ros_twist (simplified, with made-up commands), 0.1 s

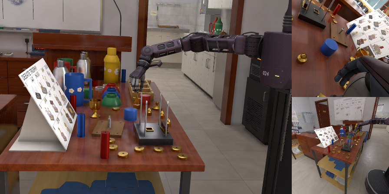R 473 -519 861, -1 1 -100, 86 52 0, 24, tips 13 21 105, 20 58 105, 5 58 105, -8 34 55, -18 33 50. Base. Camera 1244 1039 1245, -45 -86 -23, -89 45 5

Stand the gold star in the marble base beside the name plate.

twist: {linear: {x: 0.005, y: 0.000, z: -0.006}, angular: {x: 0.00, y: 0.00, z: 0.00}}
gripper: {position: 0.025}
thumb: {thumb_x: 0.000, thumb_y: 0.000, thumb_z: 0.000}
index: {index_x: 0.000, index_y: 0.000, index_z: 0.000}
middle: {middle_x: 0.000, middle_y: 0.000, middle_z: 0.000}
ring: {ring_x: 0.000, ring_y: 0.000, ring_z: 0.000}
little: {little_x: 0.000, little_y: 0.000, little_z: 0.000}
cmd_vel: {linear: {x: 0.000, y: 0.000}, angular: {z: 0.00}}
